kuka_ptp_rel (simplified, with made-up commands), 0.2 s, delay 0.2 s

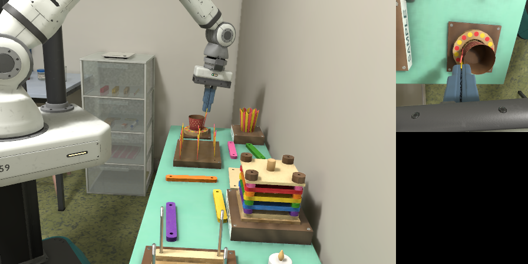R joints -83 38 96 3 53 110, 117 541 770, -6 -11 -99, -48 -87 12, 0. Torso joints 357. Camera 932 -148 1040, -74 60 -31, 61 79 5

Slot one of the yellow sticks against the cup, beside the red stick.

PTP_REL {A1 -0.08, A2 0.43, A3 0.33, A4 0.04, A5 -0.75, A6 0.02}
